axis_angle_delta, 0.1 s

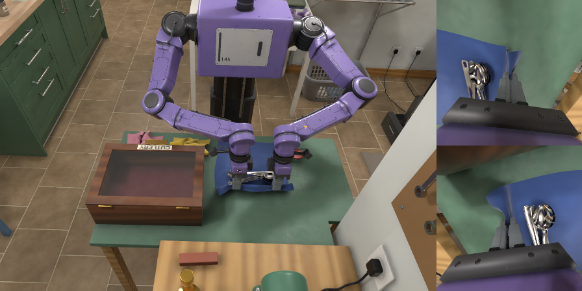R 517 -15 47, 17 0 -98, -98 0 -17, 8. L 519 127 47, 17 0 -98, 98 -1 17, 5. Base. Camera 1150 -117 931, -68 3 -73, 0 100 4

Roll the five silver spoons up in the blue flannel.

right position: -1.7 0.0 1.3; rotation: -0.03 -1.00 -0.01 6.7; gripper: 0.9
left position: -1.7 0.0 1.3; rotation: -0.01 -1.00 -0.01 7.1; gripper: 0.3
base: 0.0 0.0 0.0
